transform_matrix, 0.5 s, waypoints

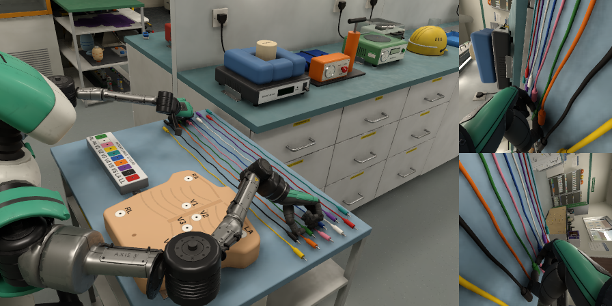R 698 -341 841, 1 -61 -79, 100 2 0, 3, tips 17 34 106, 18 60 108, 6 44 75, -10 40 66, -21 39 60. L 700 368 842, 2 68 -73, -100 2 -2, 3, tips 17 -34 106, 18 -60 108, 6 -44 75, -10 -40 66, -21 -39 60. Base. Camera 103 -790 1523, 50 68 -53, 82 -57 5
right matrix: -0.012 1.000 0.011 0.698 0.793 0.016 -0.609 -0.341 -0.609 0.002 -0.793 0.841; gripper: 0.003; thumb: 0.017 0.034 0.106; index: 0.018 0.060 0.108; middle: 0.006 0.044 0.075; ring: -0.010 0.040 0.066; little: -0.021 0.039 0.060
left matrix: 0.002 -1.000 0.024 0.700 -0.731 0.016 0.682 0.368 -0.682 -0.019 -0.731 0.842; gripper: 0.003; thumb: 0.017 -0.034 0.106; index: 0.018 -0.060 0.108; middle: 0.006 -0.044 0.075; ring: -0.010 -0.040 0.066; little: -0.021 -0.039 0.060
base: 0.000 0.000 0.000

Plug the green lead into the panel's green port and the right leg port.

right matrix: -0.013 1.000 0.008 0.698 0.793 0.015 -0.609 -0.341 -0.609 -0.002 -0.793 0.839; gripper: 0.000; thumb: 0.017 0.037 0.106; index: 0.018 0.057 0.108; little: -0.021 0.040 0.060
left matrix: -0.001 -1.000 0.021 0.700 -0.731 0.015 0.682 0.368 -0.682 -0.015 -0.731 0.838; gripper: 0.000; thumb: 0.017 -0.037 0.107; index: 0.018 -0.057 0.108; ring: -0.011 -0.040 0.066; little: -0.020 -0.039 0.059
